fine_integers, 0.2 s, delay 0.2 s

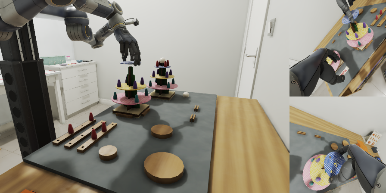R 460 94 243, 0 1 -100, 85 -53 0, 88, tips 14 -3 124, 24 99 125, 6 100 125, -10 42 57, -22 42 51. L 334 309 220, 0 0 -100, -94 33 0, 52, tips 15 -13 125, 23 -80 126, 6 -81 126, -10 -40 66, -21 -39 60. Base. Camera 822 -595 326, -38 88 -30, 92 39 0
46010,9428,24328,-27452,-15186,-71,8774,1421,-308,12399,2381,9940,12531,643,9991,12521,-1031,4214,5658,-2182,4191,5139,33421,30918,21990,18139,-25626,-20,5202,1473,-1348,12471,2340,-8035,12553,638,-8064,12563,-960,-3993,6649,-2085,-3942,5992,0,0,0

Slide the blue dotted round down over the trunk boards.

45873,9513,23098,-27344,-15388,-177,7330,1471,1319,12575,2294,9012,12686,663,9272,12572,-1003,4196,5664,-2114,4110,5216,33442,30907,21985,18141,-25627,-22,5218,1493,-1373,12471,2337,-8052,12554,635,-8077,12567,-962,-3993,6657,-2062,-3944,6000,-4,10,0
